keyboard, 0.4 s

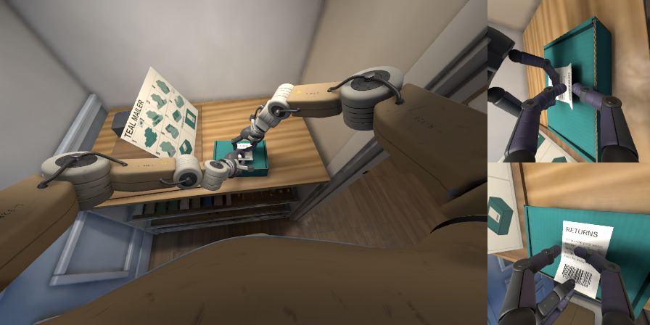R -15 573 427, -44 89 7, 90 44 6, 19, tips 0 -20 146, 0 16 144. L -3 564 368, 35 66 66, 1 70 -71, 7, tips 0 13 144, 0 -11 146. Base. Head -10 58. Camera 667, 0 85 53, 100 0 0

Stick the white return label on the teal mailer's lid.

R> z43 L> s2 z5 thumb 0 3 2 index 0 -3 1
